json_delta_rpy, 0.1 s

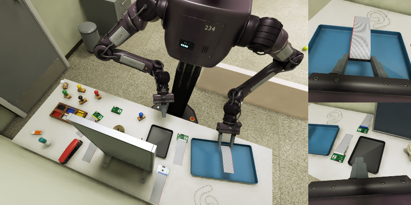R 311 -44 939, 68 33 -66, 44 -90 0, 0. L 325 331 862, 75 19 -63, 24 -97 0, 54. Base. Camera 697 21 1741, -48 -16 -87, -35 94 2

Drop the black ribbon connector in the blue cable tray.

{"right": {"position": {"x": 0.0, "y": -0.4, "z": 0.0}}, "left": {"position": {"x": 0.4, "y": -13.4, "z": -8.6}, "rotation": {"roll": 0.0, "pitch": 0.0, "yaw": -0.5}, "grip": 0.36}}
